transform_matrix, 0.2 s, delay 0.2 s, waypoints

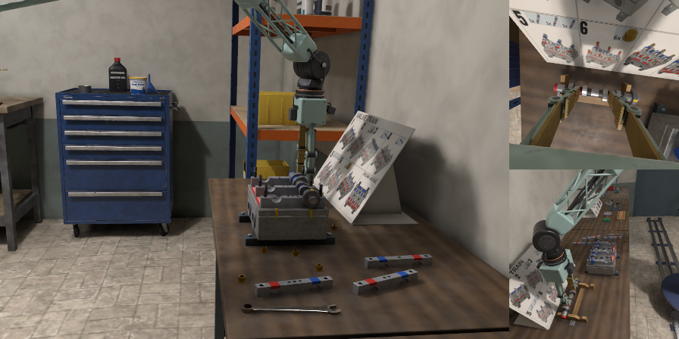R 524 -891 79, 0 0 -100, -100 -1 0, 76. Base. Camera -879 -543 427, 96 -13 -23, -12 -99 3
matrix: 0.011 -1.000 -0.001 0.524 -1.000 -0.011 0.000 -0.891 0.000 0.001 -1.000 0.079; gripper: 0.076
base: 0.000 0.000 0.000

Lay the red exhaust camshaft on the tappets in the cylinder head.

matrix: 0.019 -1.000 -0.001 0.524 -1.000 -0.019 0.000 -0.890 0.000 0.001 -1.000 0.080; gripper: 0.056
